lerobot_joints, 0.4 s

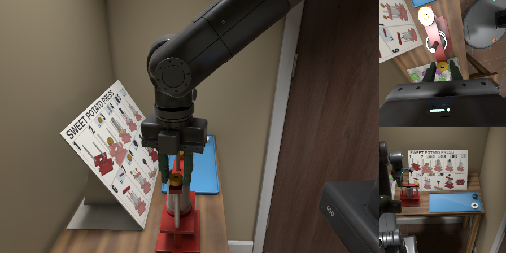R joints -1 35 94 0 52 -73, 518 -54 196, 0 0 -100, -96 27 0, 34. Torso joints 482. Base. Camera 512 359 498, -4 -90 -43, -100 5 0
{"j1.pos": -1.4, "j2.pos": 35.0, "j3.pos": 93.5, "j4.pos": 0.1, "j5.pos": 51.6, "j6.pos": -72.7, "grip.pos": 31, "t1.pos": 482.1, "forward.pos": 0.0, "left.pos": 0.0, "turn_left.pos": 0.0}

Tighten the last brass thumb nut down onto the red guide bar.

{"j1.pos": -1.5, "j2.pos": 35.0, "j3.pos": 93.5, "j4.pos": -0.2, "j5.pos": 51.8, "j6.pos": -127.3, "grip.pos": 31, "t1.pos": 482.1, "forward.pos": 0.0, "left.pos": 0.1, "turn_left.pos": 0.0}
